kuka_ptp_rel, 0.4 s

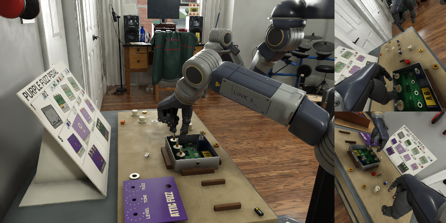R joints 67 38 -57 128 51 -100 2, 398 -215 133, 2 1 -100, 90 43 2, 31, tips 15 15 124, 15 79 125, 6 43 74, -10 40 66, -22 39 59. L joints 30 66 -70 83 81 -70 -27, 521 26 102, 0 -4 -100, -32 95 -4, 15, tips 15 -26 124, 16 -69 125, 7 -43 74, -10 -40 66, -22 -39 60. Torso joints 486. Base. Camera 669 680 405, -17 -93 -34, -99 17 1

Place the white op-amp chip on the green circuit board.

R: PTP_REL {A1 -8.04, A2 3.62, A3 0.11, A4 -5.35, A5 0.12, A6 3.28, A7 0.92}
R: GRIP(24.6)
R: SET_thumb({thumb_x 0.5, thumb_y 6.2, thumb_z -0.5})
R: SET_index({index_x 0.0, index_y -5.0, index_z 0.0})
L: PTP_REL {A1 4.07, A2 1.57, A3 1.01, A4 6.03, A5 -0.86, A6 -2.22, A7 6.93}
L: GRIP(15.1)
